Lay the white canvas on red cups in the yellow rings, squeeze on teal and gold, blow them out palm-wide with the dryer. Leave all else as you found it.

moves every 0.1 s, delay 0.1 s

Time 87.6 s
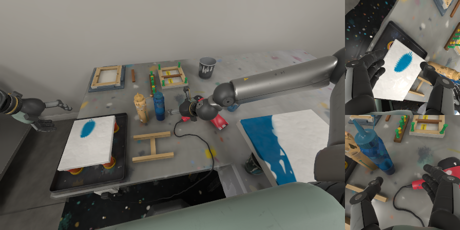C551 R509627366464567564588502547090t500446645i523554647m500553647r477553647e606540317 L378613340515590542570460559081t500550645i523451647m500451646r477452647e354548237

R549487539474495489500e492478500 L546503509501477476500
R543488546475495489500r500501500 L545505508500477475500
R534488547478496491500 L544504508500477476500
R527491542481497492500 L542504507501478477500
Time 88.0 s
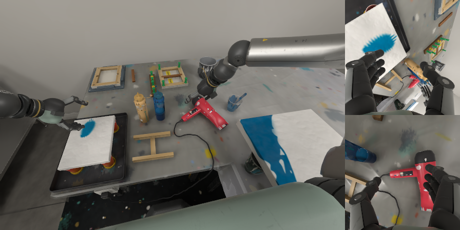C551 R534622382474593527585509552100t500441645i523558647m500558647r477557647e606530315 L401615345531580552522441578081t500550645i523451647m500451646r477452647e354550237

R520493533485497494500e444491525 L543503507501478477500
R516493526489497495500 L546503507500476476500
R510494516494499497500 L548503507500476475500
L549504507501476475500
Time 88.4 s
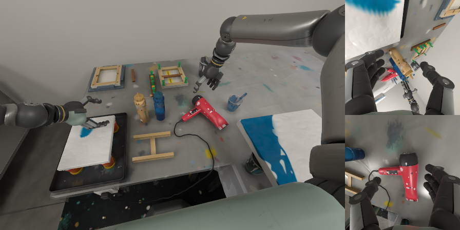C551 R544618396482598503584514553100t500440645i523558647m500558647r477558647e585526325 L421617349537568564473442577081t500550645i523451647m500451646r477452647e355554239

R503500500500500499500 L549504507501475475500e507514528
L548503508501476476500
L542508507500478475500
L534515505499480475500
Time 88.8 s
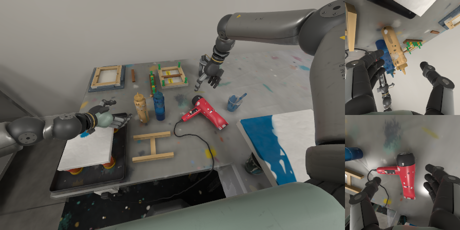C551 R545618398483599501584514553100t500440645i523558647m500558647r477558647e581526326 L441618353533554578429460558081t500550645i523451647m500451646r477452647e358560251

L522519503500484477500
L512520501500489481500
L505518500500493485500
L501515499500495488500
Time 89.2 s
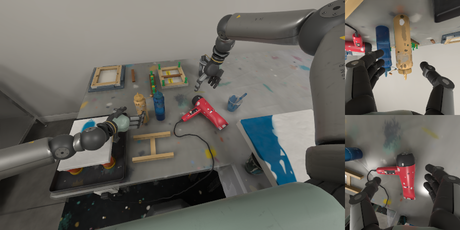C551 R545618398483599501584514553100t500440645i523558647m500558647r477558647e581526326 L452626355530544585408489538081t500550645i523451647m500451646r477452647e363573258

L500509499501497493500
L500503499
hold
hold
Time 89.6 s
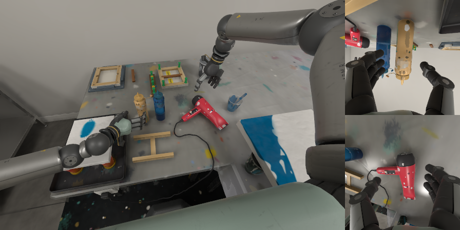C551 R545618398483599501584514552100t500440645i523558647m500558647r477558647e581526326 L452631355530541586406500533081t500550645i523451647m500451646r477452647e364578257

hold
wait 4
R499499498
hold
hold
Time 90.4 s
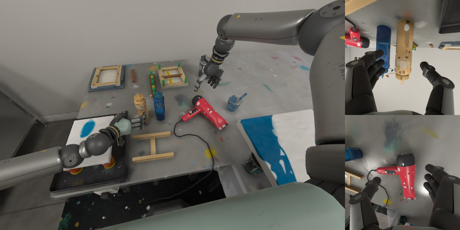C551 R545618398483599501584514553100t500440645i523558647m500558647r477558647e581526326 L452631355530540586406499533081t500550645i523451647m500451646r477452647e364578257

L503503509i500501500m500501500
L505507519
L506509523e510502520
L506509522
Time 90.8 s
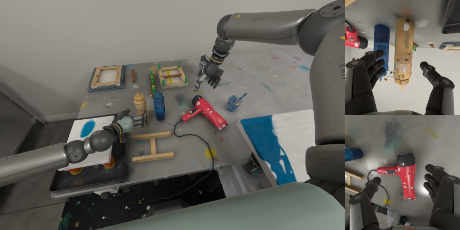C551 R545618398483599501584514552100t500440645i523558647m500558647r477558647e581526326 L453633360530540586406499533081t500550645i523452647m500452646r477452647e366579260

L507509520
L507508518t500498500i500502500m500502500r500502500
L506507516t500495500i500505500m500505500r500505500
L505505513m500505500
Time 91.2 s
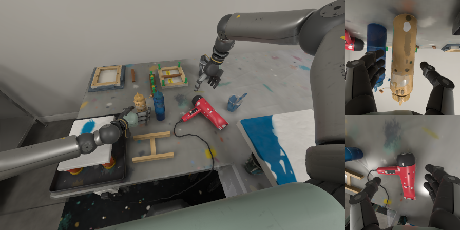C551 R545618398483599501584514552100t500440645i523558647m500558647r477558647e581526326 L456637369530540586406499533079t500550645i523453647m500453646r477452647e371581268

L503503507i500505500m500505500r500505500
hold
Lt500498500
Lt500498500i500503500m500503500r500503500
Lt500498500i500505500m500505500r500505500
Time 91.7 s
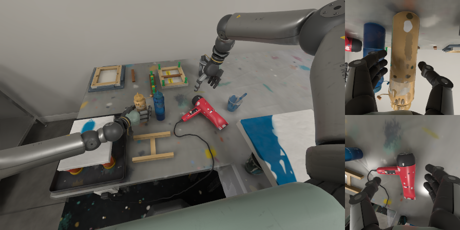C551 R545618398483599501584514553100t500440645i523558647m500558647r477558647e581526326 L457638372530540586406499533069t500545645i523458647m500458646r477458647e373583271

Lt500496500i500505500m500505500r500505500
Lt500495500i500505500m500505500r500505500
Li500505500m500505500r500505500
Lt500495500i500505500m500505500r500505500
Lt500495500i500505500m500505500r500505500
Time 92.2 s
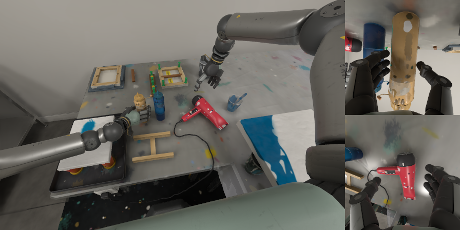C551 R545618398483599501584514552100t500440645i523558647m500558647r477558647e581526326 L457638372530540586406499533060t500541645i523464647m500464646r477464647e373583270

Lt500495500i500505500m500505500r500505500
Lt500495500i500505500m500501500r500505500
Lt500500499i500500499m500499500r500505500
Li500499500m500499500r500505500
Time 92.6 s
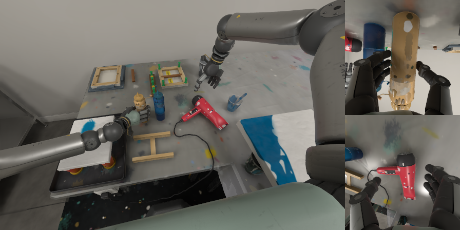C551 R545618398483599501584514552100t500440645i523558647m500558647r477558647e581526326 L457638372530540586406499533053t500538645i523468647m500467647r477469647e373583270

Lt500499500i500501500m500501500r500501500
Lt500494500i500503500m500503500
Lt500491499i500505499m500504499r500503499
Lt500489498i500505499m500505499r500504499
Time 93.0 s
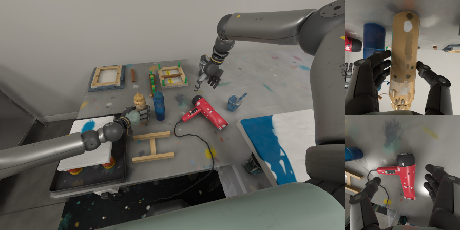C551 R545618398483599501584514553100t500440645i523558647m500558647r477558647e581526326 L457638372530540586406499533052t500537645i523468647m500467647r477471647e373583270

Li500505499
L500499499i500506499r500505499
Lm500505499
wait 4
L499499498
hold
hold
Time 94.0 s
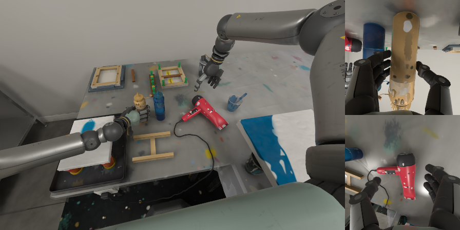C551 R545618398483599501584514552100t500440645i523558647m500558647r477558647e581526326 L457638372530540586406499533051t500536645i523469646m500468646r477471647e373582270

hold
L499489496
L497477491
L493463483501501501500
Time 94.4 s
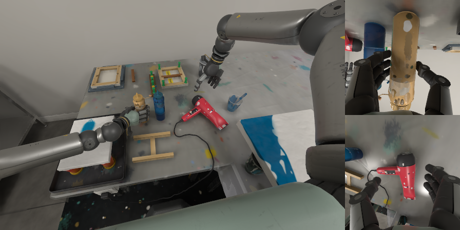C551 R545618398483599501584514552100t500440645i523558647m500558647r477558647e581526326 L456636371530541586406499533051t500536645i523469646m500468646r477471647e372582269

L487457475503504502500e479475478
L478461474509508507500
L471470477514513511500
L466473479517516514500
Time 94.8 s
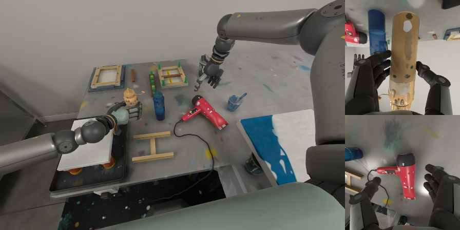C551 R545617398483599501584514552100t500440645i523558647m500558647r477558647e581526326 L449620361535536587409489541050t500536645i523469646m500468646r477471647e363573260

L464473479519516515500
L463477477521515516500
L462480476522514516500
L461482476523512515500
